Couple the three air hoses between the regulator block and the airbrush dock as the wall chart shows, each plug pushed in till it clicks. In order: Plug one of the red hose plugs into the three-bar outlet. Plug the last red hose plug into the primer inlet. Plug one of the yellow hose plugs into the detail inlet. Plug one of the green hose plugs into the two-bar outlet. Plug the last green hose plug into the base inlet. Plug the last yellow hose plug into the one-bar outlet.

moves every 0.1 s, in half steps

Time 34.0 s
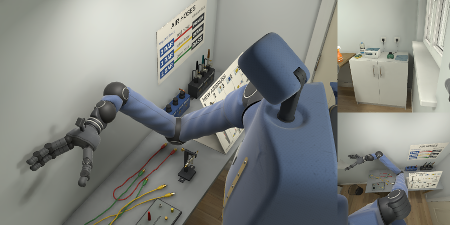C542 R418730440459507409409507542152t500408677i515590678m485590678e507807558

R503498497
hold
hold
hold
R501498497
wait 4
Rt500501500i500499500m500499500
R503496497t500509500i500491500m500491500
R503494497t500512500i500488500m500488500
Rt500511500i500489500m500489500
R501496497t500509499i500490499m500490499
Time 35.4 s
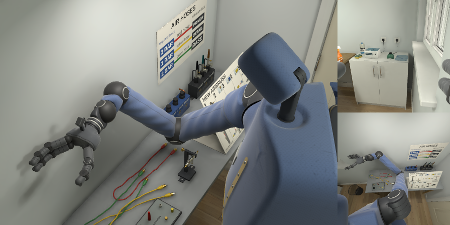C542 R418730440459507409409507542136t500419677i515579679m485579679e507807558

Rt500507500i500489500m500489500
Rt500506500i500489500m500489500
Rt500506500i500489500m500489500
Rt500507500i500489500m500489500
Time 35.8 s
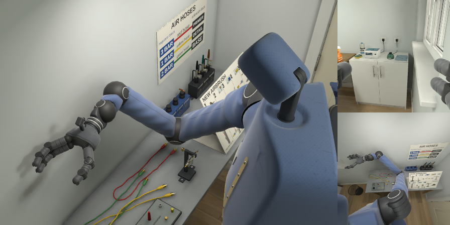C542 R418730440459507409409507542116t500428677i515566678m485566678e507807558

R502498495t500507500i500489500m500489500
R504496494t500508500i500489500m500489500
Rt500508500i500489500m500489500
Rt500509499i500488497m500488497
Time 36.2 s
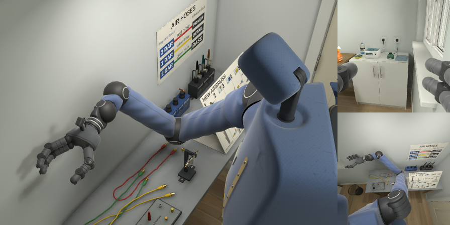C542 R418729439459507409409507542094t500437677i515553678m485553678e507807558

Rt500509500i500488492m500488492
Rt500509500i500488487m500488487
Rt500509500i500488485m500488485
Rt500511494i500489489m500489489
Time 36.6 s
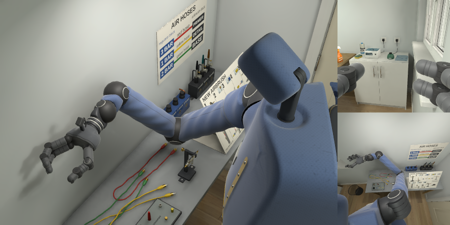C542 R418729439459507409409507542067t500447677i515537666m485537666e507807558

R503496497t500512490i500490494m500490494
R503488497t500512485i500491498m500491498e503492501
R503476497t500512486i500489499m500489499e503478501
R503460497t500510491i500495500m500495500e503464503
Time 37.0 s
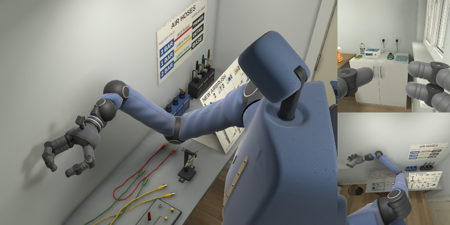C542 R418727439459507409409507542040t500463662i515525660m485525660e506805558

R503450497t500508496i500495500m500495500e499454504
R501444497t500506499i500497500m500497500e495450504
R501450497t500505500e497454503
R501454497t500507500e501458502
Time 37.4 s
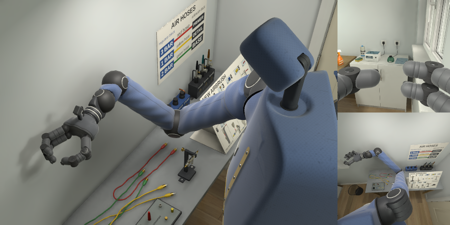C542 R418717439459508409409507542026t500472658i515520660m485520660e505795558

R503458497e503460503
R503456497t500505500e503460503
R503458497t500500499i500499500m500499500e505460502
R501456497t500502499i500497499m500497499e504460501
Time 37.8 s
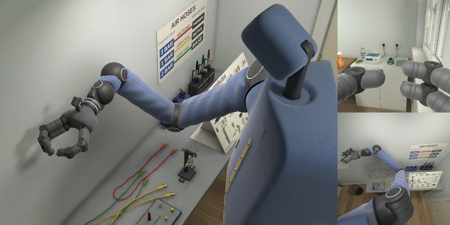C542 R418708439459508409409507542019t500477658i515520660m485520660e505786558

R501456497t500501500i500500501m500500501e503458501
R503458497t500502500i500499500m500499500e505460502
R503468497t500501501i500501501m500501501e511466502
R503482497i500501500m500501500e513480502
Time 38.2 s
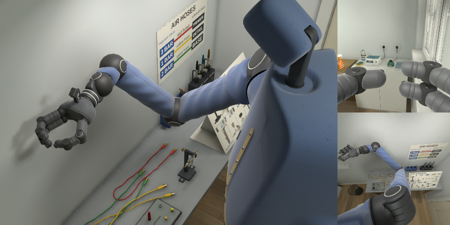C542 R418700439459508409409507542017t500479658i515518660m485518660e506778558

hold
hold
hold
hold
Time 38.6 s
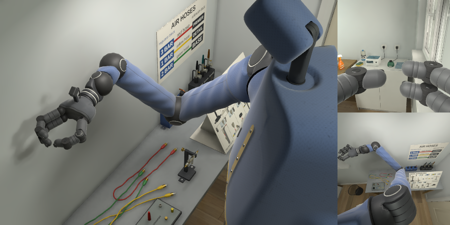C542 R418700440459507409409507542018t500479658i515519660m485519660e507777558

hold
hold
B500501500
B500502499
R504498499 B501502498
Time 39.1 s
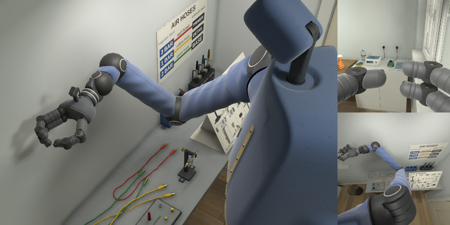C542 R418700439459507409409507542018t500479658i515519660m485519660e507777558

B501503498
R505498502500498500500 B501504498
R506496500 B501505498
R507496502 B501506498
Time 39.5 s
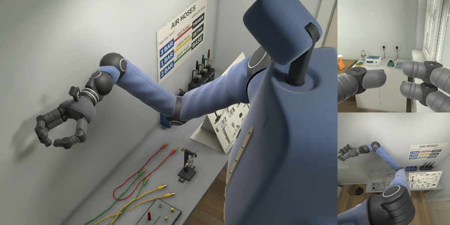C542 R418700440459507409409507542018t500479658i515519660m485519660e507777558

R507496502 B501507497
R507498502500498500500 B502507496
R507498502 B502508496
R506498504500498500500 B502509496
